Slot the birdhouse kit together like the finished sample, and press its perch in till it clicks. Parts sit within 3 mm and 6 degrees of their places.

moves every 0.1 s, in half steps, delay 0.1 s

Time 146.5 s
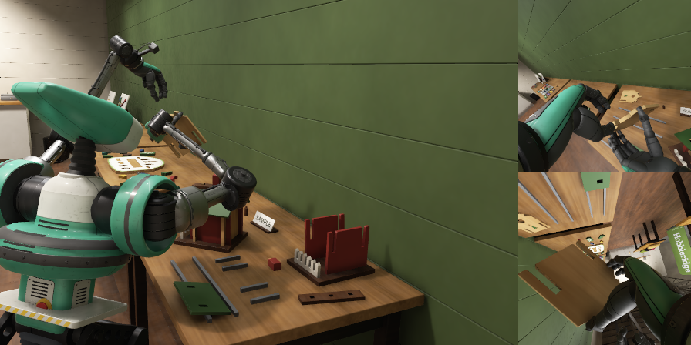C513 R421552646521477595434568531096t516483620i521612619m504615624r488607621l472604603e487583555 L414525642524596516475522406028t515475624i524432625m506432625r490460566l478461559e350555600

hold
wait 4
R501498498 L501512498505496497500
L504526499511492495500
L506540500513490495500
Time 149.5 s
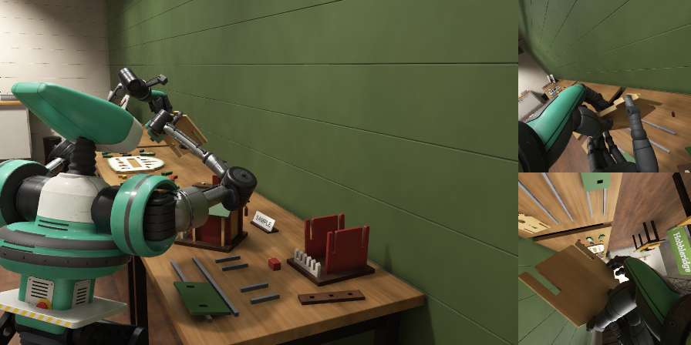C513 R421552646521477595434568531096t514483620i521612620m504615624r488607621l472604603e487583555 L419546647527592529484534407008t516466625i524443626m506443626r490460566l478461559e346574606

Lt501488496i499505497m500505497r500500498l501500499
Lt502481493i498508496m499508495r500500497l501500497
Lt502480492i498509496m499509495
Lt502480492i498510496m499510495r500500497
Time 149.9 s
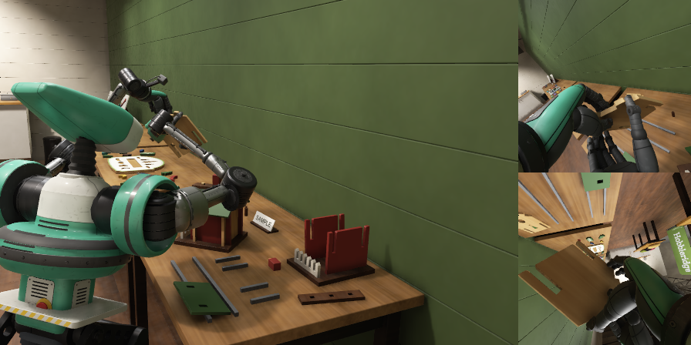C513 R421552646521477595434568531096t515484620i521613619m504616624r488607621l472604603e487583555 L419546647527592529484534407006t515464624i524444625m507444626r490460564l479461558e346574606

Lr500500497l501499498
Ll501499498
Lr500500497l500499498
hold
Lr500499497l500500498
hold
L500496498r500499498l500499498
hold
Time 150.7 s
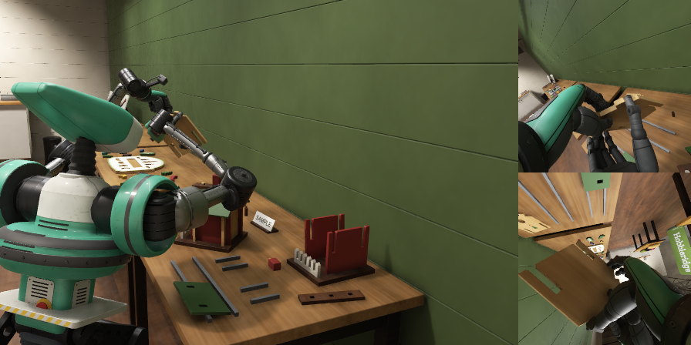C513 R421552646521477595434568531096t515484620i521613619m504616624r488607621l472604603e487583555 L419546647527592529484534407005t515464624i524444625m506444625r490459558l479460553e346574606

hold
Lr500499499l500499499
hold
Rt498504501m501490502
Rt500501500m500500501 Lr499499499
Rt500499499i500501499m500501499r500501500l500501500
Rt500498499i500502499m500501499r500502499l500502499
Rt500498499i500503498m500501498r500503499l500503498
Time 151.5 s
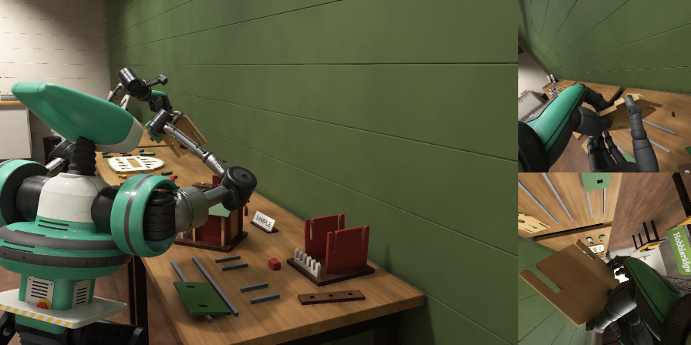C513 R421552646521477595434568531096t516483620i520613619m503618624r488607621l472604603e487583555 L419546647527592529484534407005t515464624i524444625m506444625r490457556l478458551e346574606

Rt499497499i500504498m500502498r500504498
Rt501491495i500510493m501509491r500508494l500510493
Rt499488491i500511492m501508491r500513491l499514488
Rt501492495m501504494
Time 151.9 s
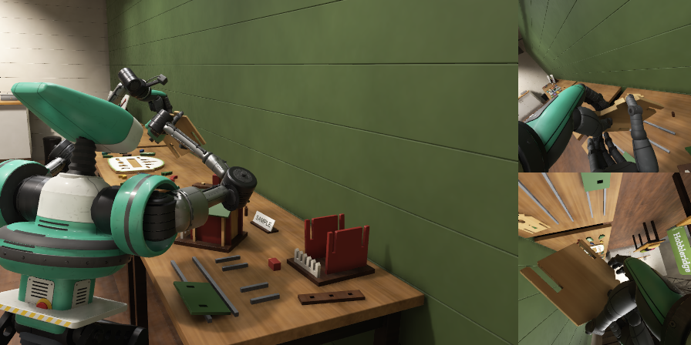C513 R421552646521477595434568531096t515478618i521618616m503621620r488612619l472607601e487583555 L419546647527592529484534407005t515464624i524444625m506444625r489457556l478458551e346574606

Rt499498497i500503498r500508495
Rt499501501i500499502m500498501
Ri500497503
Rm500499500l499503497
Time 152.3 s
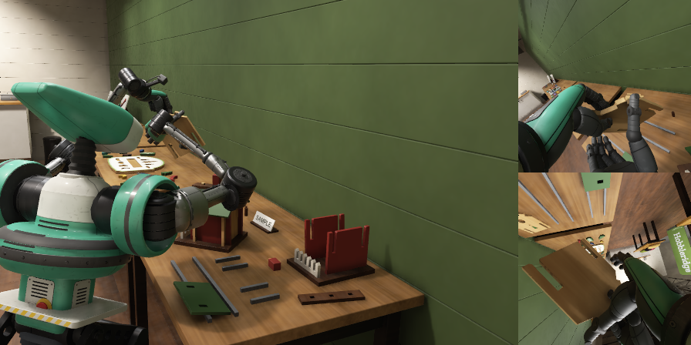C513 R421552646521477595434568531096t515470612i521626610m504625614r488623611l472616593e487583555 L419546647527592529484534407005t515464624i524444625m506444625r489457556l478458551e346574606

hold
R498500492
R495504479
R492508467
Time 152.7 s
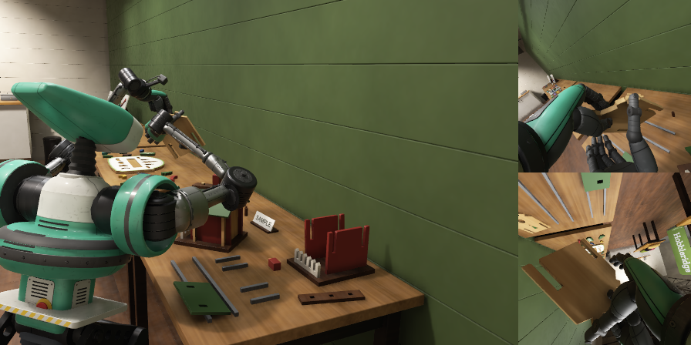C513 R421552645521477595434568531096t515471613i521623613m504624614r488624611l471618592e487583555 L419546647527592529484534407005t515464624i524444625m506444625r489457556l478458551e346574606

R490508461
R491508463
R492506469
R496504478 Lt504480493m499511495
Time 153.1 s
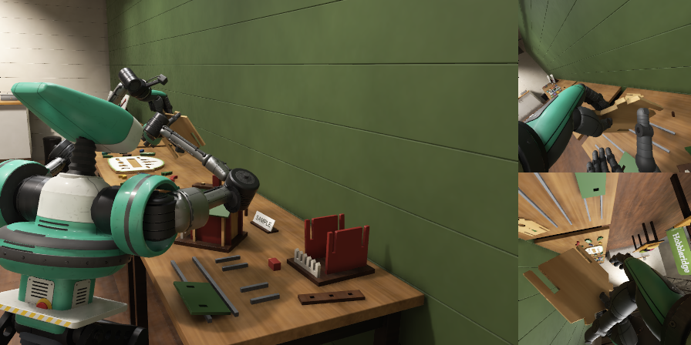C513 R419554638521477595434568531096t515470613i521623613m504624614r488624611l471618592e489584554 L419546647527592529484534407005t515464624i524444625m506444625r489457556l478458551e346574606

hold
R500500498
hold
hold
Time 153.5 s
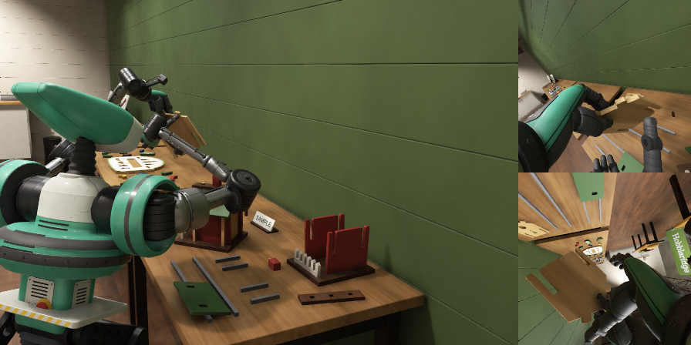C513 R419554635521477595434568531096t515470613i521623613m504624614r488624611l471618592e490584553 L419546647527592529484534407005t516464624i524444625m506445625r489457556l478458551e346574606

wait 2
B500500497
B500500490
B500499483
B500499476
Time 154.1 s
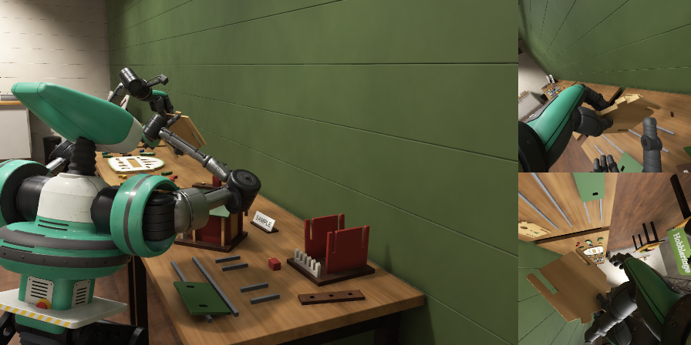C513 R420554635522477595434568532096t515470613i521623613m504624614r488624611l471618592e490584552 L421546646527592529482534408005t516464624i524444625m506445625r489457556l478458551e347574607

B500499470
B500499463
Lt502479492m500509495 B500499457
B500499451
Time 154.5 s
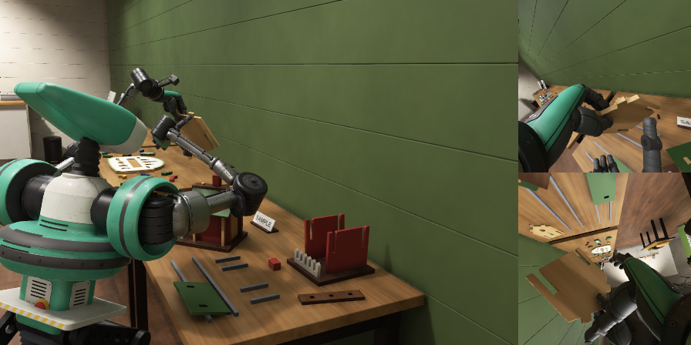C513 R433554631531477592438568538096t515470613i521623613m504624614r488624611l471618592e495584542 L435546642530592526474534410005t516464624i524444625m506445625r489457556l478458551e358574609

B501498445
B501498440
B500498435
B500498431
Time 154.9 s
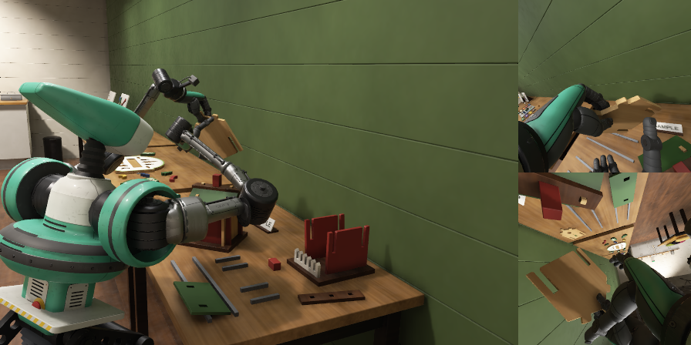C513 R455554621545477586444568547096t515470613i521623613m504624614r488624611l471618592e502584523 L459546632534592521460534415005t516464624i524444625m507444625r489457556l478458551e377574612

B500498427
B500497423
B500497421
B501498419
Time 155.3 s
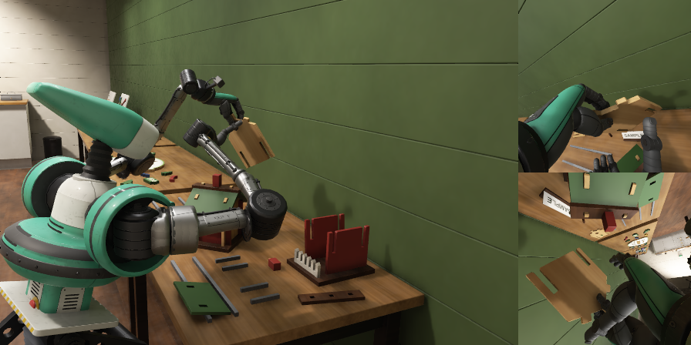C513 R482554602563477574456568558096t515470613i521623613m504624614r488624611l471618592e507584496 L488546612537592513442534426005t516464624i524444625m507444625r489457556l478458551e404574610

B500498417
B500497416
B500497415
B501497415
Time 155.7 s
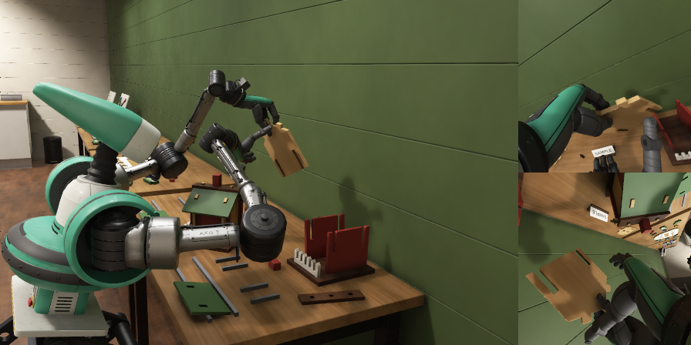C513 R506555574579477556472568567096t515470613i521623613m504624614r488624611l471618592e504584465 L514546582539592503426534442005t516464624i524444625m507444625r489457556l478458551e433574601

B500498416
B500498418
R496498501 B500498420
B501497422
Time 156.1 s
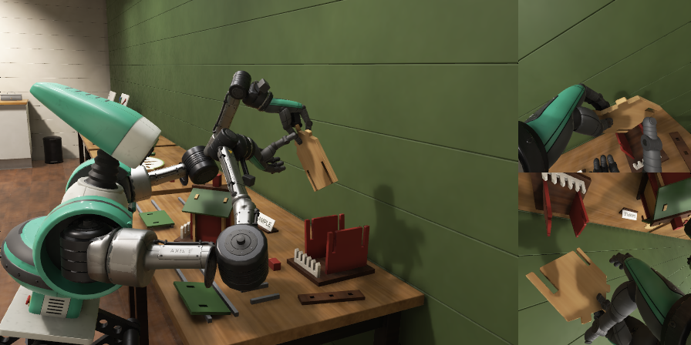C513 R524555540591477535490568572096t515470613i521623613m504624614r488624611l471618592e494584435 L534546545539592493414534463005t516464624i524444625m507444625r489457556l478458551e459574585

B500497425
B500498428
B500498432
B501498437
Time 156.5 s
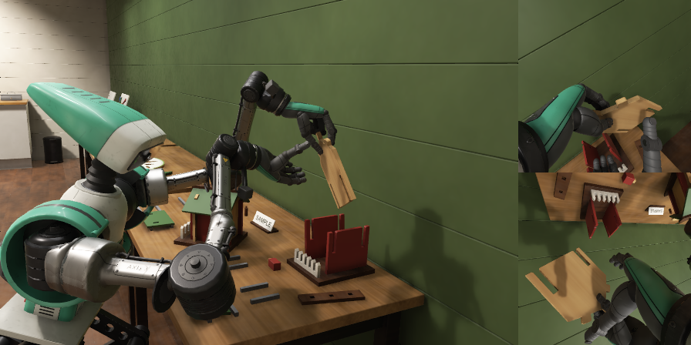C513 R531555506597477513506568573096t515470613i521623613m504624614r488624611l471618592e478584411 L542546509536592485407534483005t516464624i524444625m507444625r489457556l478458551e479574565

B500498442
B500499447
B500499453
B500499459
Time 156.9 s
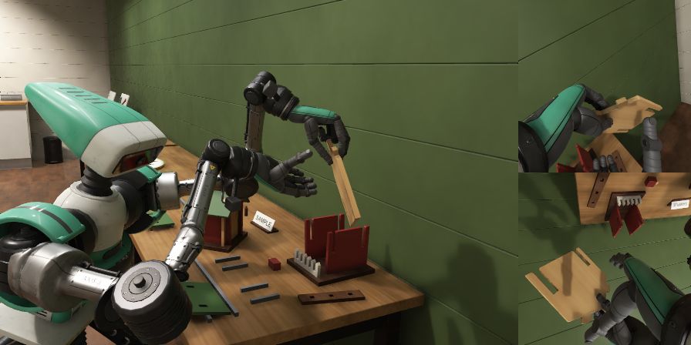C513 R532554479597477496519568570096t515470613i521623613m504624614r488624611l471618592e463584395 L543546481533592479406534500005t516464624i524444625m507444625r489457556l478458551e490574546

B500498466
B500499472
B501499479
B500500486
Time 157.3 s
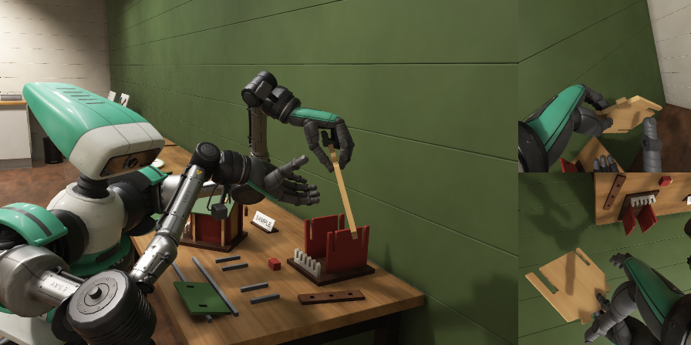C513 R529554463596477485527568568096t515470613i521623613m504624614r488624611l471618592e452584387 L541546463531592475407534510005t516464624i524444625m507444625r489457556l478458551e496574534

B500500493
hold
hold
hold
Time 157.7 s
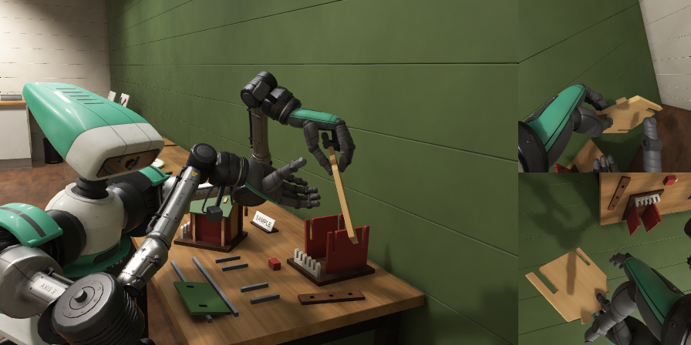C513 R529554460596477482529568567096t515470613i521623613m504624614r488624611l471618592e449584385 L540546459530592474407534513005t516464624i524444625m507444625r489457556l478458551e497574531

R498500499 L501500504
R483504490504502501500 L506500523503494503500
R470510481511504501500 L514500546508488506500
R471510468521508501500 L520502571513484509500
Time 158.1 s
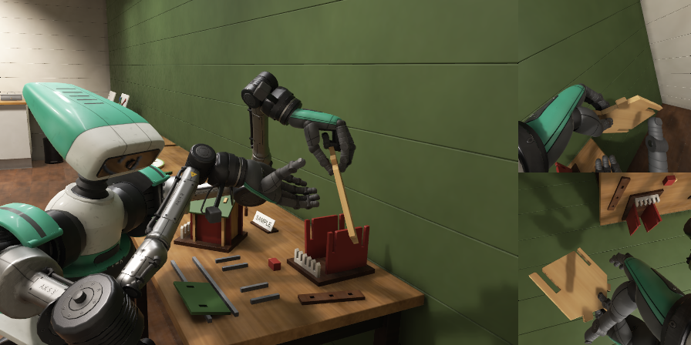C513 R527555459596478482529568568096t515470613i521623613m504624614r488624611l471618592e449585385 L541546461529592475406533512005t516464624i524444625m507444625r489457556l478458551e497574532

R477510460529512501500 L527504588514480513500
R483510459533514502500 L531506597516478514500e492472556
R486510460534514504500 L534506599516478514500e485460570
R488506460534514504500 L532506601516478514500e482456565
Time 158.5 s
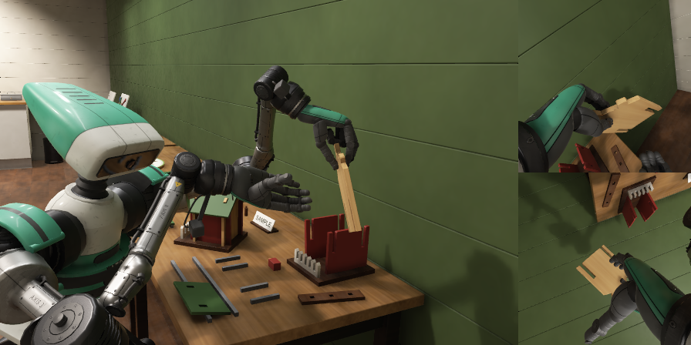C513 R522558450594484471533554578096t515470613i521623613m504624614r488624611l471618592e444590380 L546547479524597489403524501005t516464624i524444625m507444625r489457556l478458551e496570540

R490506459533514502500 L530506602516478512500e479460561
R490506461533514502500 L532508601516478512500e475462554
R490504461533514502500 L532510599516478512500e481470538
R492508461533514502500 L534514599516478514500
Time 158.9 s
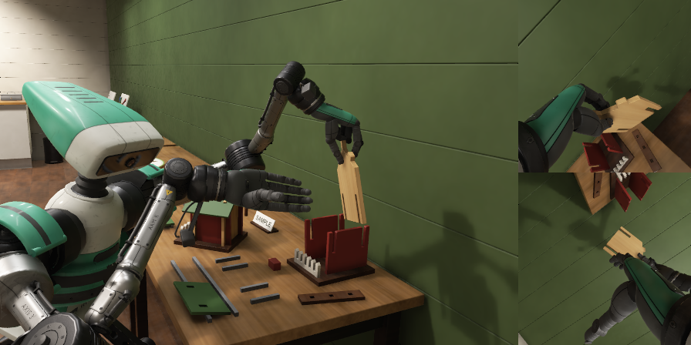C513 R520559441591495458541533585096t515470613i521623613m504624614r488624611l471618592e440595377 L553549502514599504402515487005t516464624i524444625m507444625r489457556l478458551e492561553

R496504460533514502500 L536510598514478513500
R494504460533514502500 L532512599513480511500
R492502461533514502500 L530514600515480511500t503479491i498509497
R492502463534512504500 L532516601515480511500
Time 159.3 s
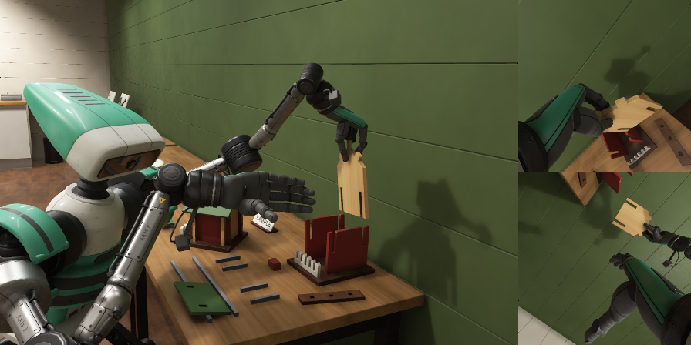C513 R518561432586508450549512586096t515470613i521623613m504624614r488624611l471618592e437601375 L560553524502599515404506473005t516464624i524444625m507444625r489457556l478458551e490560558

R494504462534512504500 L534520599515480511500
R496506460533514502500 L533522597515482511500e497494505
R496504460533514502500 L531524595513484511500t502480492i497511496m498510495e497494503
R494502460532514502500 L528530592510486508500e496500509
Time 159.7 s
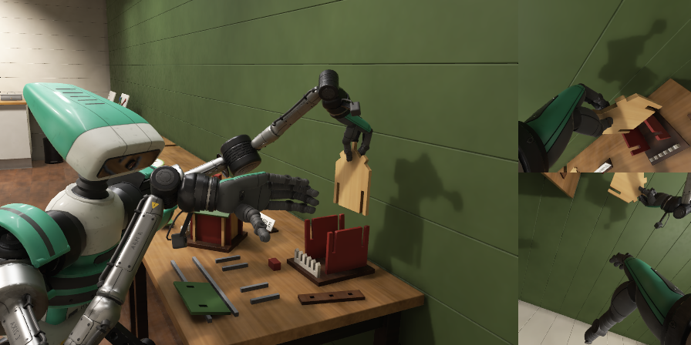C513 R517563424581524446557491582096t515470613i521623613m504624614r488624611l471618592e434604373 L567557546490596525409502459005t517463624i525443626m507444625r489457556l478458551e489560559

R494504460532514504500 L527538582507490504500e501514512
R496504460534514504500 L521536559504494501500
R496502460533514502500 L510532532
R496504460533514502500 L502518514502500500500
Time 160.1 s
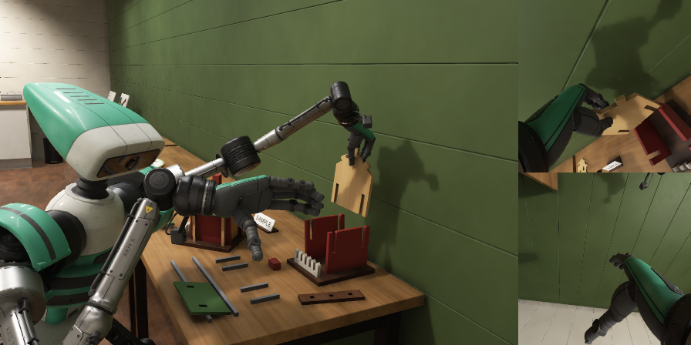C513 R516564415574540446565473571096t515470613i521623613m504624614r488624611l471618592e432608373 L572565564484594529412499452005t517463624i524443626m506444625r489457556l478458551e489562561

R494502460533514502500
R496504460532512502500 L500498498
R496504462530512503500
R497502472523510502500 Lt501481493i498512496m500510496
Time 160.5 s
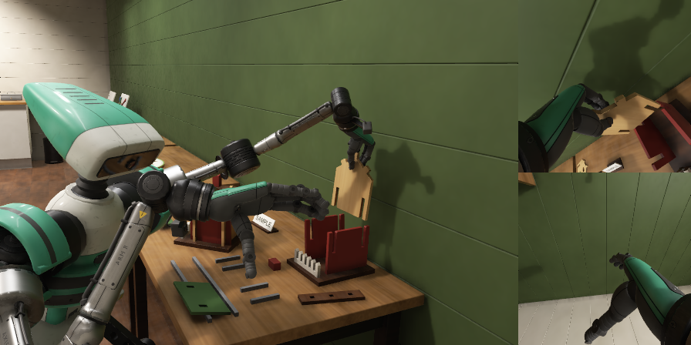C513 R515566406569554451572458555096t515470613i521623613m504624614r488624611l471618592e429611372 L572567566484594530412500452005t517463624i524443626m506444625r489457556l478458551e489563563

R497500482516506500500
R499500490508504500500
hold
hold
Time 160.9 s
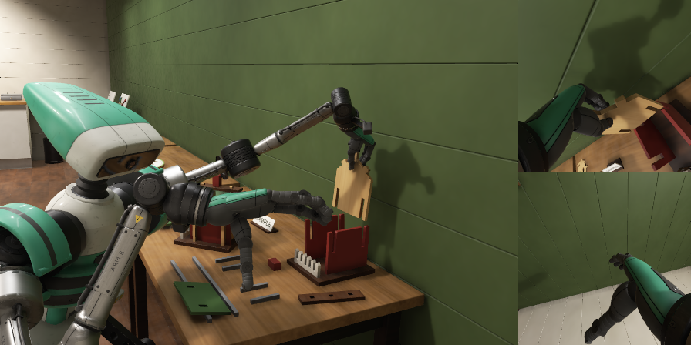C513 R515567402566561455575452545096t515470613i521623613m504624614r488624611l471618592e428612373 L572567565484594530412500452005t516464624i524444626m507445626r489457556l478458551e489563563

hold
L499506504497506497500
L500514508496512493500
L499518513496512491500
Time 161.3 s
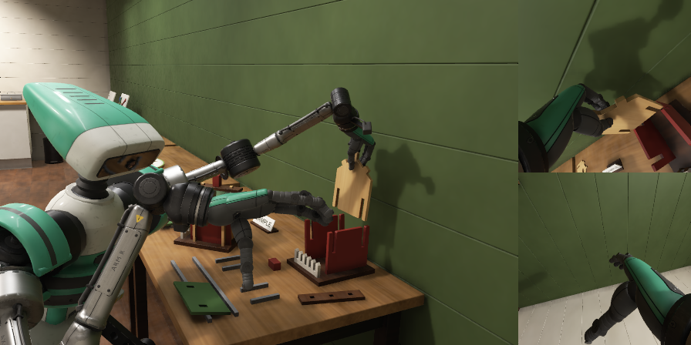C513 R515567402565561455575452545096t515470613i521623613m504624614r488624611l471618592e429612373 L572568566485594530411501454005t516464624i524444626m507445626r489457556l478458551e488564565

L500518508496510493500
L499516502
L500518498
L500522500
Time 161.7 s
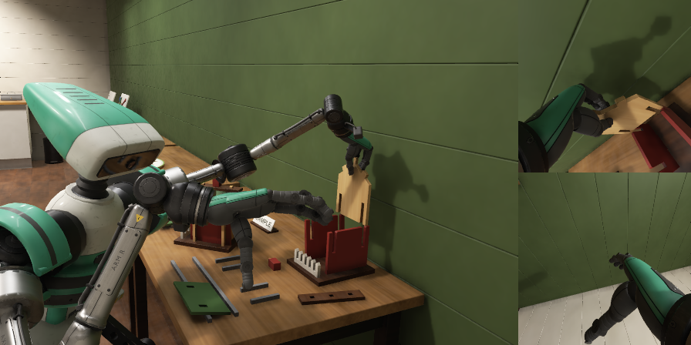C513 R515567402565561455575453545096t515470613i521623613m504624614r488624611l471618592e429612373 L573572567492596528408504460005t516464624i524444626m507445626r489457556l478458551e486569572

L500530500
L498540500
L498548500
L498546500
